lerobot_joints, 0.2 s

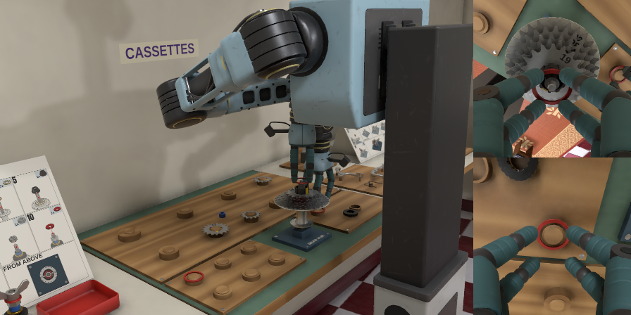R joints 62 64 -111 130 47 -66 -17, 283 -211 53, 0 0 -100, -11 99 0, 26, tips 19 -21 131, 19 21 131, -19 21 131, -19 -21 131. L joints 66 4 -97 118 -116 95 60, 233 -60 164, 0 1 -100, 58 -82 -1, 14, tips 20 14 131, 19 -16 131, -19 -15 131, -19 14 131. Torso joints 864. Base. Camera -427 887 530, 66 -71 -27, -74 -67 -4
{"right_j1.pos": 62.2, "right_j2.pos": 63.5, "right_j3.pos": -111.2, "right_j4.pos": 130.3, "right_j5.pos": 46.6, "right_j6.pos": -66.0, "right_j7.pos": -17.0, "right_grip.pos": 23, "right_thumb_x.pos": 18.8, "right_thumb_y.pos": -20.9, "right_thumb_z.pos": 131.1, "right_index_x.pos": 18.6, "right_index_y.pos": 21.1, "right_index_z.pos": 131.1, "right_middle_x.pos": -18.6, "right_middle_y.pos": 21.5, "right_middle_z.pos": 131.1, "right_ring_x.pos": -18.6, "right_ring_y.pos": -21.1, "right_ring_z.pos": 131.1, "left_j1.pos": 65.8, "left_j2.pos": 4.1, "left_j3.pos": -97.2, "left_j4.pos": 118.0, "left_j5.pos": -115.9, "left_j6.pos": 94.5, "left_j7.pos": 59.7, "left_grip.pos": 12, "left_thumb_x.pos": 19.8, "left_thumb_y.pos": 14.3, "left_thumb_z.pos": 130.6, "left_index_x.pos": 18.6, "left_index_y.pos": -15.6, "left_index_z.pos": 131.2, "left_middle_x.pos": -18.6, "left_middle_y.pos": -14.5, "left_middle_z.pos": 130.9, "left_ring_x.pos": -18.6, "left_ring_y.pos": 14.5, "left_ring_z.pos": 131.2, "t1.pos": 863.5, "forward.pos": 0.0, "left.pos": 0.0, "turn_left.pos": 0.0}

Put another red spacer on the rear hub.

{"right_j1.pos": 62.2, "right_j2.pos": 63.6, "right_j3.pos": -111.2, "right_j4.pos": 130.3, "right_j5.pos": 46.6, "right_j6.pos": -65.9, "right_j7.pos": -17.1, "right_grip.pos": 23, "right_thumb_x.pos": 18.8, "right_thumb_y.pos": -20.9, "right_thumb_z.pos": 131.6, "right_index_x.pos": 18.6, "right_index_y.pos": 21.4, "right_index_z.pos": 131.4, "right_middle_x.pos": -18.6, "right_middle_y.pos": 21.7, "right_middle_z.pos": 131.4, "right_ring_x.pos": -18.6, "right_ring_y.pos": -21.0, "right_ring_z.pos": 131.7, "left_j1.pos": 65.1, "left_j2.pos": 4.3, "left_j3.pos": -98.5, "left_j4.pos": 117.3, "left_j5.pos": -117.6, "left_j6.pos": 93.0, "left_j7.pos": 59.3, "left_grip.pos": 0, "left_thumb_x.pos": 18.7, "left_thumb_y.pos": 7.4, "left_thumb_z.pos": 127.9, "left_index_x.pos": 18.6, "left_index_y.pos": -1.7, "left_index_z.pos": 125.6, "left_middle_x.pos": -18.6, "left_middle_y.pos": -1.2, "left_middle_z.pos": 125.2, "left_ring_x.pos": -18.6, "left_ring_y.pos": 0.8, "left_ring_z.pos": 125.5, "t1.pos": 863.6, "forward.pos": 0.0, "left.pos": 0.0, "turn_left.pos": 0.0}
